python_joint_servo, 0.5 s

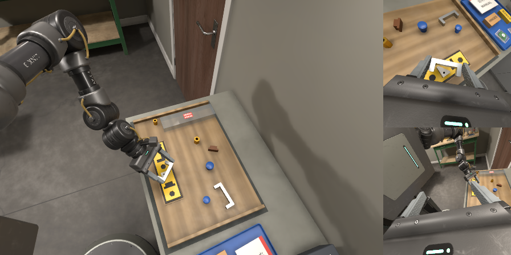R joints 70 33 -46 116 -65 42 -108, 373 -42 466, -51 79 -34, 85 52 -5, 110. L joints 49 78 -116 124 21 -22 -123, 371 355 87, 62 -37 -69, -51 -86 0, 74. Torso joints 913. Camera 395 80 799, 11 52 -85, 99 -15 4
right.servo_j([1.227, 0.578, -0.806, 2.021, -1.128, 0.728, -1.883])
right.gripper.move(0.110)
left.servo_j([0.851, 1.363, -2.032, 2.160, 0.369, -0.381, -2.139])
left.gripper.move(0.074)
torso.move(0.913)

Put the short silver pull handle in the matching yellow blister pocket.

right.servo_j([1.227, 0.579, -0.806, 2.021, -1.128, 0.728, -1.884])
left.servo_j([0.730, 1.341, -2.081, 2.178, 0.719, -0.597, -2.093])
left.gripper.move(0.064)
